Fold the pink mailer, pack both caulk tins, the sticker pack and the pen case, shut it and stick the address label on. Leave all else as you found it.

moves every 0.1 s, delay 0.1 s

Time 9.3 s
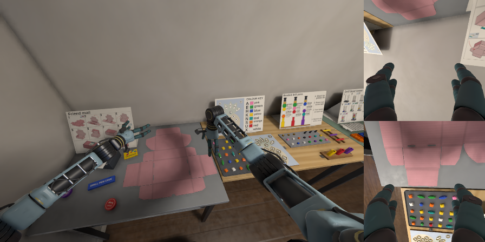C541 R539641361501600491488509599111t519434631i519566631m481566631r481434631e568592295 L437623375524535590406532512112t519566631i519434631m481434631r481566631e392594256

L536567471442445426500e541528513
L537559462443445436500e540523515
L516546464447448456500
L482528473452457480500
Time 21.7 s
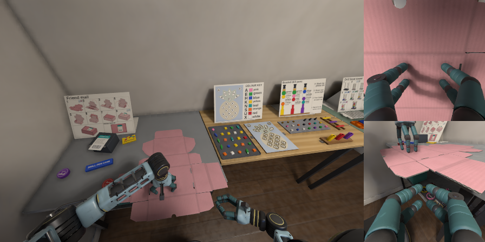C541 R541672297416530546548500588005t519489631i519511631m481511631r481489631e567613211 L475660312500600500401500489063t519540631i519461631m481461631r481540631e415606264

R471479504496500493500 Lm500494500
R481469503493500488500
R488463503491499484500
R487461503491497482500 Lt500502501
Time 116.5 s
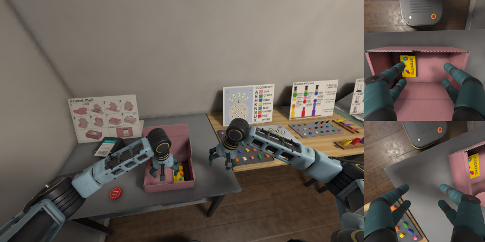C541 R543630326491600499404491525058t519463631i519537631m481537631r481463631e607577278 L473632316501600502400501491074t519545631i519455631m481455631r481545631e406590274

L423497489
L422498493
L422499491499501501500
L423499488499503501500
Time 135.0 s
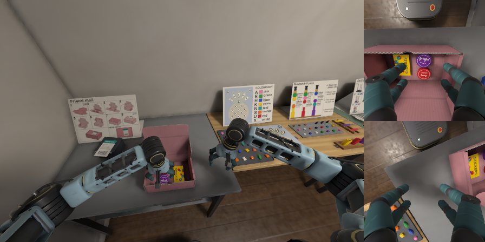C541 R543631326491600499404491525058t519463631i519537631m481537631r481463631e606577278 L470633315499599511401501490069t519543631i519457631m481457631r481543631e402592270

L422496492499496500500
L420498495499494500500
L423499498498485500500
L428499501498475499500
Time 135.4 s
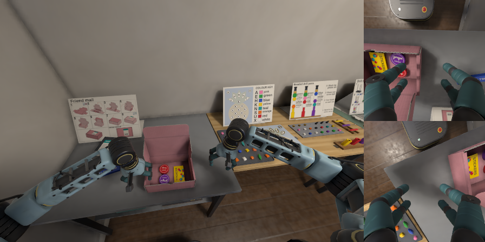C541 R543630327491600499404491525058t519463631i519537631m481537631r481463631e607577278 L447631313500599511401501485069t519543631i519457631m481457631r481543631e388587260

L438499506498465498500
L448499509499460498500
L457500511499457497500
L461500511500456497500
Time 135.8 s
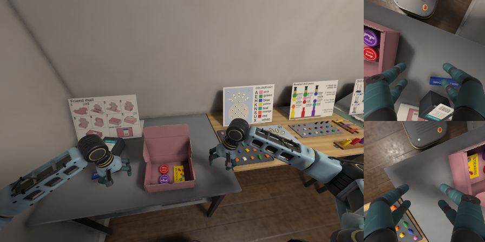C541 R543630327491600499404491525058t519463631i519537631m481537631r481463631e607577278 L423631316499600508416503446069t519543631i519457631m481457631r481543631e379581249

L463500510500456497500
L464500510501456497500
L464500510501456497500
L463501511502457498500
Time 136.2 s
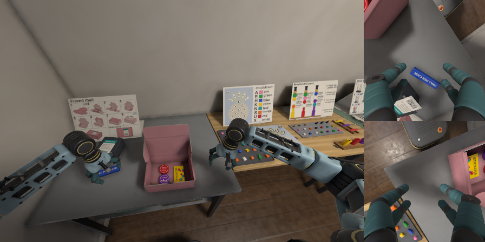C541 R543630327491600499404491525058t519463631i519537631m481537631r481463631e607577278 L411632320499600507455506411069t519543631i519457631m481457631r481543631e378580246

L463502511502457498500
L462504511503457498500
L460510512503458498500
L459519513503462499500
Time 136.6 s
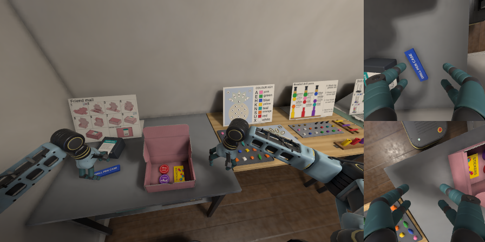C541 R543630327491600499404491525058t519463631i519537631m481537631r481463631e607577278 L399632324498600508498508400069t519543631i519457631m481457631r481543631e378580246

L462531512502474500500e505506505
L468538509502486500500
L479530505
L490516502501499501500
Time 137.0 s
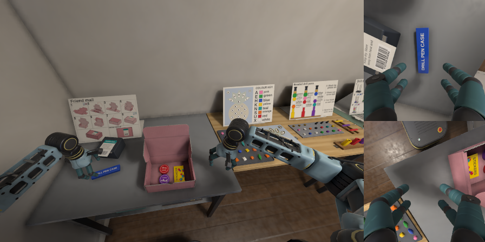C541 R543631327491600499404492525058t519463631i519537631m481537631r481463631e607577278 L385643329497600509534510407069t519543631i519457631m481457631r481543631e380583247

hold
hold
hold
hold
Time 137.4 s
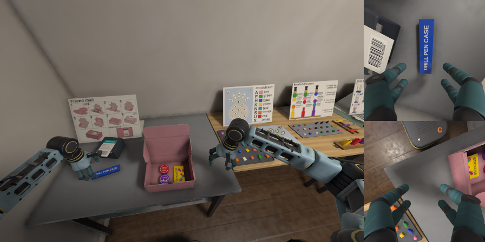C541 R543631326491600499404492525058t519463631i519537631m481537631r481463631e607577278 L383646329496599510534510407069t519543631i519457631m481457631r481543631e380583247

hold
hold
L501499499
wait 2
L502516500t500488500i500512500m500511500r500488500
L503532501
L503539501t500488500i500512500m500511500r500488500
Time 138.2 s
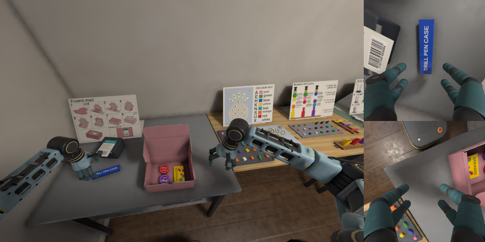C541 R543631327491600499404491525058t519463631i519537631m481537631r481463631e607577278 L384648329496599510534510407059t519537631i519462631m481461631r481539631e381585248

L502534501t500488500i500512500m500512500r500488500
L501522500t500488500i500512500m500512500r500488500
Lt500499500i500502500m500503500r500498500
Lt500496499i500507498m500508498r500492498
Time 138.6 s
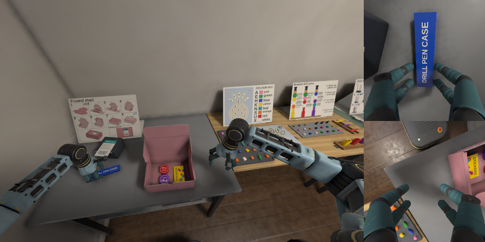C541 R543631326491600499404492525058t519463631i519537631m481537631r481463631e607577278 L384659330496599510534510407032t519523631i519475631m481474632r481525631e384588249

Lt500493497i500513496m500512496r500488496
Lt500488497i500518495m500517495r500483495
hold
L500499499
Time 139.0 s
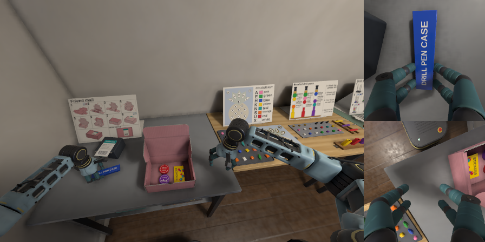C541 R543631326491600499404491525058t519463631i519537631m481537631r481463631e607577278 L384659330496599510534511407029t519523630i519477631m481477631r481523631e384588249

hold
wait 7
L502484498
L504468497500501500500
L508450496
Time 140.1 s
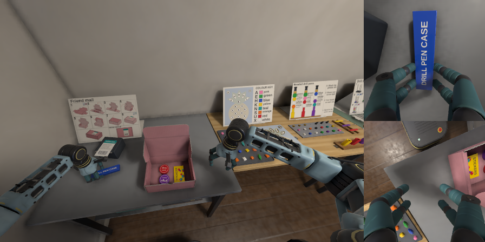C541 R543631326491600499404492525058t519463631i519537631m481537631r481463631e607577278 L385655329496599510534511407029t519522631i519477631m481477631r481523631e382587248

L514442492500502500500
L527444486500503500500
L541453479500505499500
L556469472499507499500
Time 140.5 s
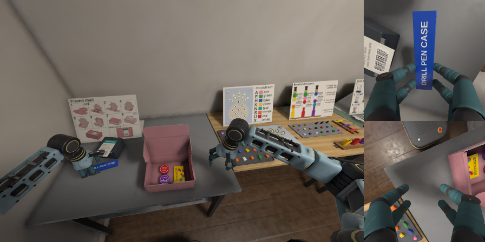C541 R543631326491600499404492525058t519463631i519537631m481537631r481463631e607577278 L391639327496599511532512406029t519522631i519477631m481477631r481523631e379582246

L564483468499509499500
L569492465499510500500e500503497
L571495465499510499500e504507502
L572496467499509499500
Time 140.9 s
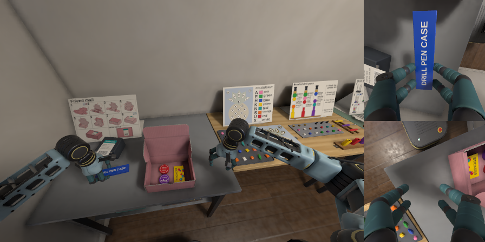C541 R543630327491600499404492525058t519463631i519537631m481537631r481463631e607577278 L414632315497599512520512403029t519522631i519477631m481477631r481523631e377581243

L573496471499508499500
L573498478499507499500
L573499486499505499500
L573500494499504499500
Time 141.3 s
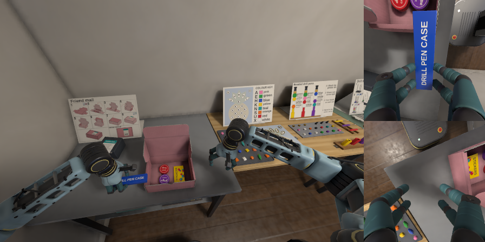C541 R543631327491600499404492525058t519463631i519537631m481537631r481463631e607577278 L439632307498599511512511401029t519522631i519477631m481477631r481523631e384590250

L573500500
L569502508e546515544
L562503517500501499500e543504544
L542505533e536496539
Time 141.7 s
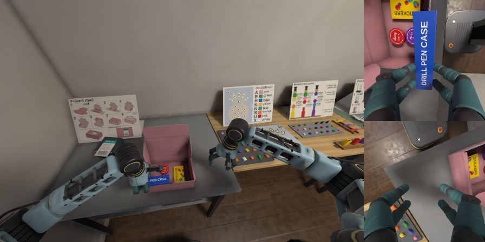C541 R543631327491600499404492525058t519463631i519537631m481537631r481463631e607577278 L463632308498599510510510401029t519522631i519477631m481477631r481523631e400596264

L522508546e529493530
L507517550
L500527545
L497537530
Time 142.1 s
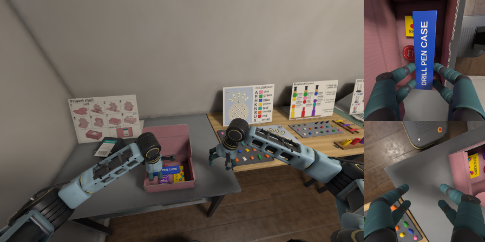C541 R543631326491600499404492525058t519463631i519537631m481537631r481463631e607577278 L469638324499600509510509401029t519522631i519477631m481477631r481523631e410594272

L497543515
L497539504
L498531500
L498519499
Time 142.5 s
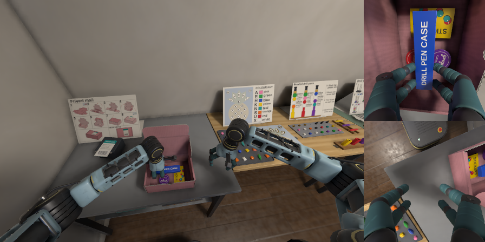C541 R543631326491600499404491525058t519463631i519537631m481537631r481463631e607577278 L469651328499600509510510401029t519522631i519477631m481477631r481523631e412597271

L498509499
L498503499501500500500
hold
hold
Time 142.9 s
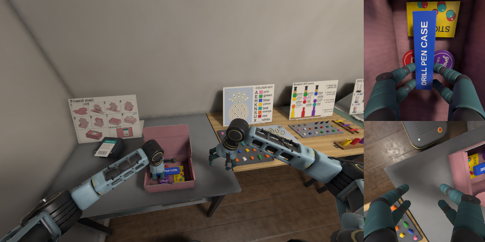C541 R543631326491600499404491525058t519463631i519537631m481537631r481463631e607577278 L468654328499599510510510401029t519522631i519477631m481477631r481523631e412598271

L499499499
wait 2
L499499499
L498499499
hold
L499499499
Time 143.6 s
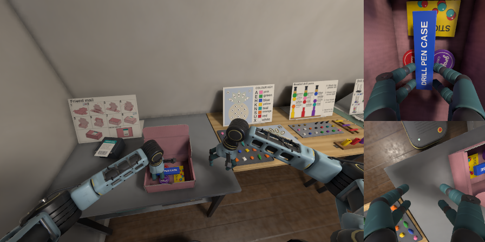C541 R543631326491600499404491525058t519463631i519537631m481537631r481463631e607577278 L468653328499599511510511401029t519522631i519477631m481477631r481523631e412598270

hold
hold
R498502519502495511500t500505500i500495500m500495500r500505500 Lt500495499i500508498m500507498r500493498
R497504540505490522500 Lt500501500i500501500m500501500r500501500
R497506557507486531500t500505500i500495500m500495500r500505500 Lt500502500i500498500m500498500r500502500
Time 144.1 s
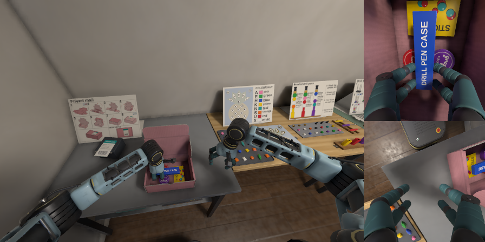C541 R543631332481598500404481520051t519466631i519534631m481534631r481466631e607577278 L468653328499599511510511401031t519523631i519476631m481476631r481524631e412598271

R496508562507486534500t500505500i500495500m500495500r500505500 L500496499t500504500i500496500m500496500r500504500
R489510562506486534500t500503499m500496499 L503479499t500508500i500492500m500492500r500507500
R478514558504487532500t500507498i500490498m500490498r500510498 L508458499500502500500m500492500r500508500
R461518545503489526500t500502500i500497500m500497500r500503500 L515442496498509500500m500495500r500505500
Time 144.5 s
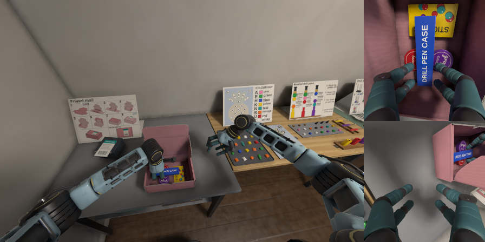C541 R539635353445583498417445503041t519472631i519529631m481528631r481471631e598584283 L469647328499599511509511401044t519531631i519470631m481470631r481530631e412597272

R447523530502493519500t500500501i500500501m500501500r500499500 L521436492496519500500e508478523
R438523517502495513500i500503501r500497501 L526435489494531501500e511470529
R436522508502496508500i500502500 L528437487493540502500e510456534
R438519500502495505500t500499500 L525444489492546503500e508443535
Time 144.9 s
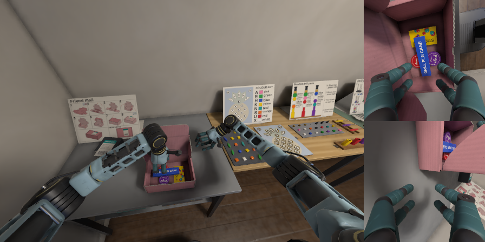C541 R520642362430571494429429495041t519472631i519529631m481529631r481472631e580590292 L478626325501600506479506402048t519532631i519468631m481468631r481532631e415587280

R442516494501494502500 L519451492492549504500e507436532
R445514490501493501500 L512458496491550505500e509436526
R449512488501493500500 L507463499492551505500e512441520
R465507491501495500500 L505466501493551506500e514448514
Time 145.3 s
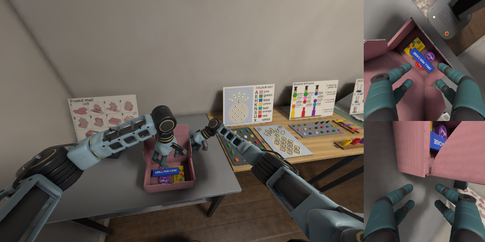C541 R501647360429569489432428489042t519471631i519529631m481529631r481471631e566591296 L483611323496600498428496430048t519532631i519468631m481468631r481532631e418566290

R482502494 L504468501494551507500e518452511
L504469501496550509500e519455507
L504469501497550509500e517458504
L504469501499550509500e514461501
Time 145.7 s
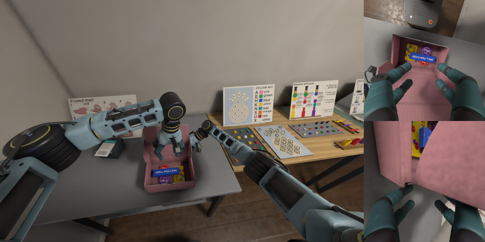C541 R496648359429569487432428487042t519471631i519529631m481529631r481471631e564591296 L484600324485599498403485484048t519532631i519468631m481468631r481532631e423550292

L503469501500550509500e513463499
L503470501501550509500e509467497
L502470501503550509500
L502471501504550508500
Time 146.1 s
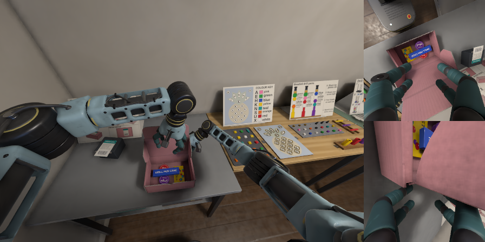C541 R496648359429569487432428487042t519471631i519529631m481529631r481471631e563591296 L485590325477597511412474540048t519532631i519468631m481468631r481532631e426539292

L502471503505550507500
L501472507506550506500
R499499499 L501473513507550506500e485488493
L501478525507548505500e483492493
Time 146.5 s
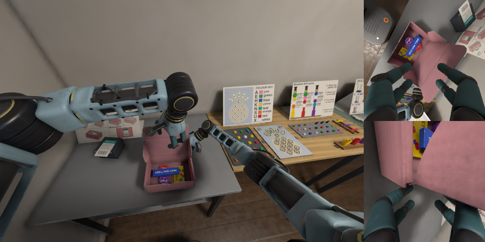C541 R496648359429569487432428487042t519471631i519529631m481529631r481471631e563591297 L486580328483594530452465580048t519532631i519468631m481468631r481532631e422534290

L500484536507543503500
L499495542506531502500
L498505540504519501500e499515504
L497508527
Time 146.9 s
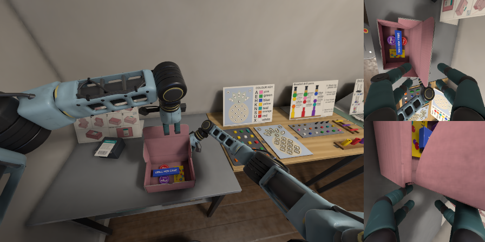C541 R496648359429569487432428487042t519471631i519529631m481529631r481471631e563591297 L487577341494591541489458590048t519532631i519468631m481468631r481532631e420534289

L498506513
L499502503501501499500
hold
hold
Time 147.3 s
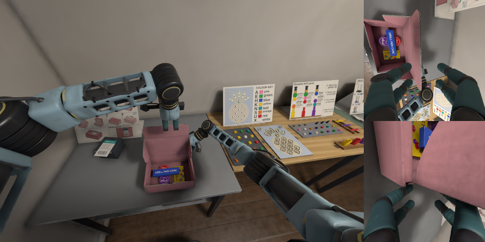C541 R496648359429569487432428487042t519471631i519529631m481529631r481471631e563591296 L486578345496591542492458590048t519532631i519468631m481468631r481532631e420536290

hold
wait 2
R500499498 L500500498
hold
hold
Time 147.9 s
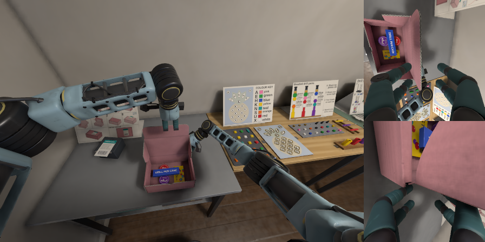C541 R496648359429569487432428487042t519471631i519529631m481529631r481471631e564591296 L487579345496591542492458590048t519532631i519468631m481468631r481532631e419537290

L500500499
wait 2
R498499496t500512500i500488500m500489501r500512500 L500509500t500495500i500505500m500505500r500495500
R497499493 L499518501
R497500491t500513500i500488500m500488500r500512500 L499525501i500505500
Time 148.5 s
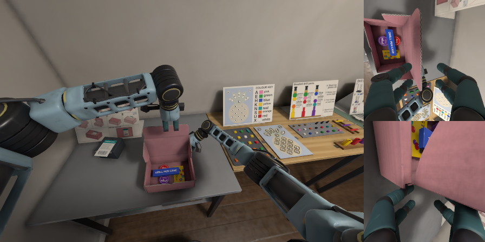C541 R496648358429569487432428487026t519479632i519522631m481523631r481478631e564592296 L487581345496591542492458590042t519529631i519471631m481471631r481529631e419538290

R497501491t500506500i500490500m500489500r500506500 L499525500t500495500i500505500m500504500r500495500
Rt500506500i500495500m500494500r500506500 L500518499t500495500i500505500m500504500r500495500
Ri500495500m500495500r500505500 Li500505500m500504500
Rt500505498i500495498m500495498r500507498 Lt500495500i500505500m500504500r500496500
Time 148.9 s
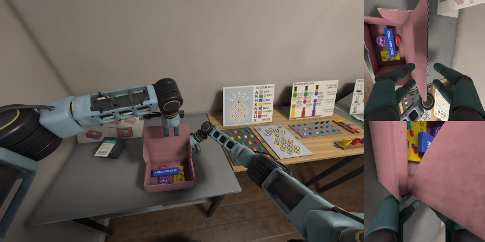C541 R495649356429569488432428487010t519487631i519513631m481513631r481486631e566593295 L487588346496591542492458590032t519524631i519476631m481475631r481524631e419541290

Rt500501500i500499500m500499500r500501500 Lt500495500i500505500m500504500r500496500
Ri500499500m500499500r500501500 Li500505500m500504500r500496500
Lt500496500i500505500m500504500r500496500
L499499499t500496500i500505500m500504500r500496500
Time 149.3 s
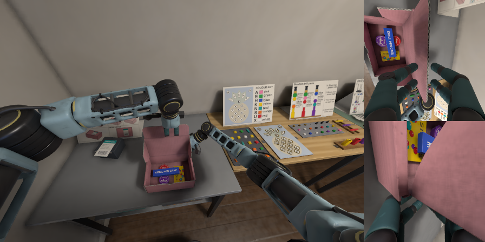C541 R495649356429569487432428487007t519488631i519511631m481512631r481488631e566593295 L487588345496591542492458590021t519519631i519481631m481479631r481520631e419541291

Lt500496500i500505500m500504500r500496500
Lt500496500i500505500m500504500r500496500
Lt500496500i500505500m500498500r500496500
Lt500496500i500505500r500496500
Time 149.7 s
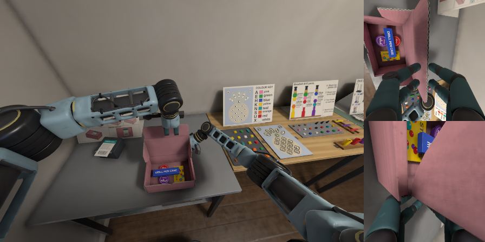C541 R495649356429569487432428487007t519488631i519511631m481511631r481489631e566593295 L487588346496591542492458590012t519514631i519486631m481483631r481516631e419541291

Lt500496500i500505500r500496500
Lt500496500i500505500r500502500
L500500497t500495500i500505500
L501501489501500500500t499500500i500501500r500501500
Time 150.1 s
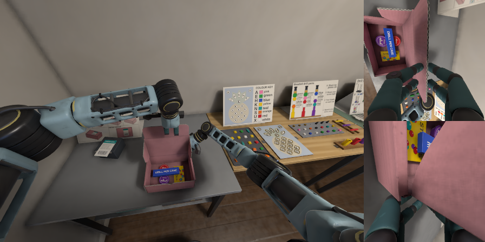C541 R495649356429569487432428487007t519488631i519511631m481511631r481489631e566593295 L487588345496591542492458590002t519510631i519491631m481480631r481514631e419541290

L501503480502500500500t500496498i500507496m500507498r500491497
L502504474t500491495i500514492m500515495r500484494
L503504472502500500500t500487494i500518490m500519493r500480492
L503505472503500501500r500485493
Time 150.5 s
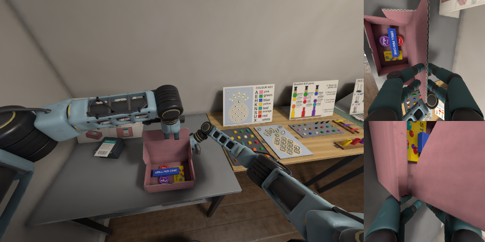C541 R495649356429569487432428487007t519488631i519511631m481511631r481489631e566593295 L487589339496590544492456589000t519508630i519493630m481488628r481509629e417541290

L503507472506500501500t500490495m500507497r500488494
L502511472510500502500m500505498r500489495e498499499
L502515474514500502500i500518491e499500500
L501519481521500503500t500491496e503500501
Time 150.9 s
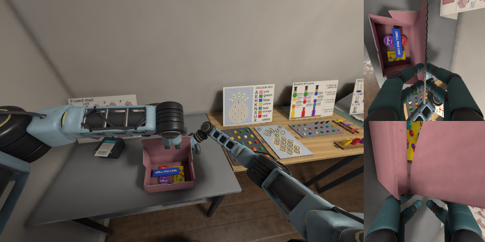C541 R495649356429569487432428487007t519488631i519511631m481511631r481489631e565593295 L488592330495584554492446584000t519507629i519493630m481493627r481507629e416541290

L500524490526500503500
L499528500530500504500
L499532507532500504500i500517491m500506498r500487494
L498532510532501504500
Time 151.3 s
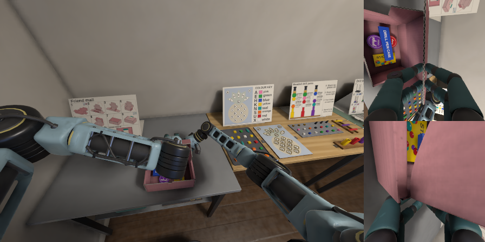C541 R495648357429569487432428487007t519488631i519511631m481511631r481489631e565593296 L488599329491561579494421561000t519507629i519493631m481491627r481506628e420543292

L498530508532501503500i500518490m500508496r500488494
L499530505531501503500
L499528504530500503500
L499521503521500503500t500492497m500510495r500490496
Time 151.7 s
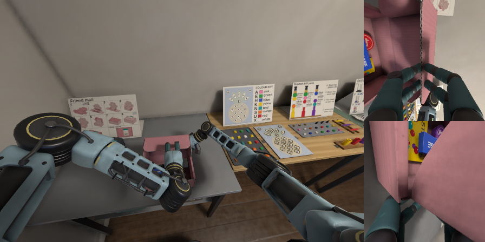C541 R495648356429569488432428487007t519488631i519511631m481511631r481489631e565593295 L488608331491528595497404528000t519506629i519492631m481490628r481506628e431551294

hold
R499499499
Lt500493497m500512494
hold
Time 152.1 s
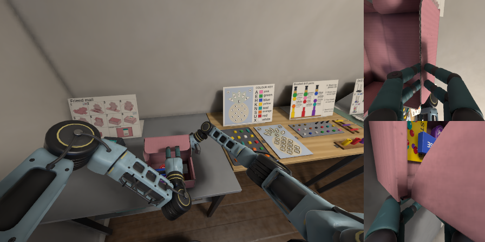C541 R495648356429569487432428487007t519488631i519511631m481511631r481489631e565593295 L488610332491518598498402518000t519506629i519492631m481490628r481506628e434554294

hold
Lt500496499i500510495m500506497r500495498
Lt500500501i500499500m500499500r500499500
Lt500502500i500498500m500498500r500502500
Lt500504500i500496500m500496500r500504500
L500501500500500500500t500513500i500487499m500489501r500512501
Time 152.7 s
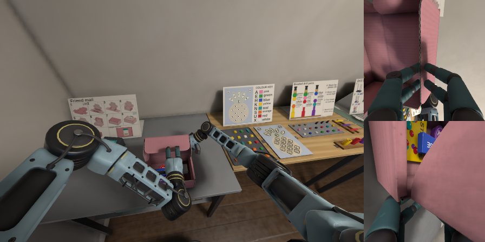C541 R495648356429569487432428487007t519488631i519511631m481511631r481489631e566593295 L488610332490519598498402519002t519508629i519489632m481488629r481508628e434554294

Lt500526501i500477499m500478502r500526502
Lt500528500i500481499m500483502r500529501
Lt500519500i500488500m500490501r500526500
Lt500503501r500517499
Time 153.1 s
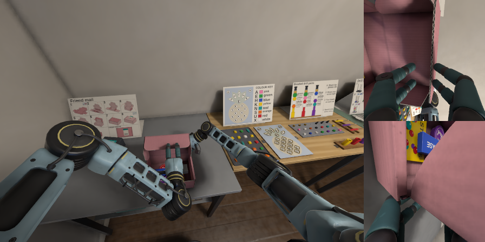C541 R495648356429569487432428487007t519488631i519511631m481511631r481489631e566593295 L488611332491519598498402519047t519534630i519471631m481470631r481533630e435554294

Lt500498501i500502500m500502500r500504500
Lt500491500i500511498m500510499r500486500
Lt500487498i500519495m500517496r500475498
Lt500485498i500520495m500519495r500473497
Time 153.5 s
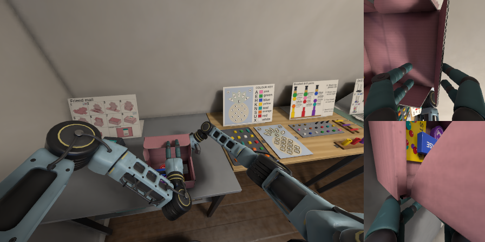C541 R495648356429569487432428487007t519488631i519511631m481511631r481489631e566593295 L488610332490519598498402519044t519534631i519474630m481474630r481536630e435554294

Lt500488498m500514496
L500497494497500500500t500493500i500506500m500506500r500490499
L501492483493500499500i500501502m500501502r500495500
L501484476486500498500t500508502i500482504m500482504r500510502
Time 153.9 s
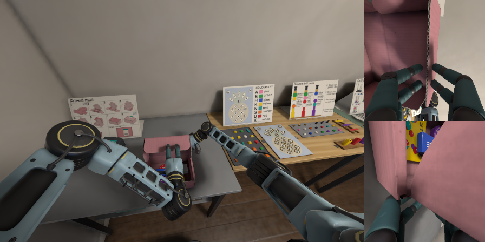C541 R495648356429569487432428487007t519488631i519511631m481511631r481489631e566593295 L488610331490520597498402520015t519520629i519490627m481489627r481519629e434554294

L502476474479500498500t500512502i500479504m500479504r500517503
L501468479473500497500r500518502
L501462488469500497500i500490501m500490501r500512501
L500459497467500496500r500502500
